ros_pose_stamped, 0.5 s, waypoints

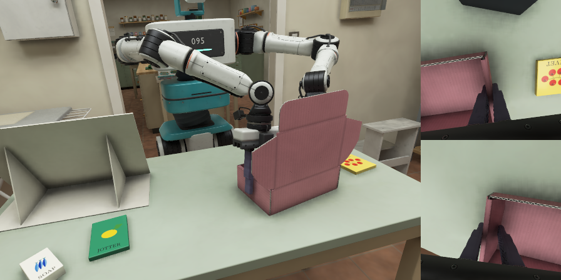R 549 18 840, 16 -15 -98, -11 98 -16, 32. L 523 246 839, 14 1 -99, -12 99 0, 9. Base. Camera 1078 -257 1230, -89 26 -38, 31 95 -7
right_pose: {position: {x: 0.5489, y: 0.0181, z: 0.8399}, orientation: {x: -0.062, y: 0.992, z: -0.078, w: 0.075}}
right_gripper: {position: 0.0317}
left_pose: {position: {x: 0.5226, y: 0.2457, z: 0.8389}, orientation: {x: -0.060, y: 0.996, z: 0.003, w: 0.072}}
left_gripper: {position: 0.0090}
base: {forward: 0.0000, left: 0.0000, turn_left: 0.000}

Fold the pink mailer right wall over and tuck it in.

right_pose: {position: {x: 0.5479, y: 0.0154, z: 0.8384}, orientation: {x: -0.060, y: 0.995, z: -0.047, w: 0.071}}
right_gripper: {position: 0.0340}
left_pose: {position: {x: 0.5225, y: 0.2501, z: 0.8360}, orientation: {x: -0.059, y: 0.996, z: 0.005, w: 0.070}}
left_gripper: {position: 0.0003}
